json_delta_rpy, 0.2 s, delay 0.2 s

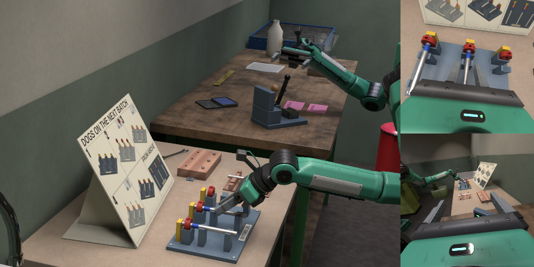R 591 -9 296, -19 98 -7, 98 19 7, 110. L 351 820 73, 70 22 -68, 30 -95 0, 34. Base. Camera -426 2154 812, 51 -79 -33, -83 -56 6

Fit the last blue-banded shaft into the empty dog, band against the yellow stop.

{"left": {"position": {"x": 0.6, "y": -0.8, "z": 17.4}}}
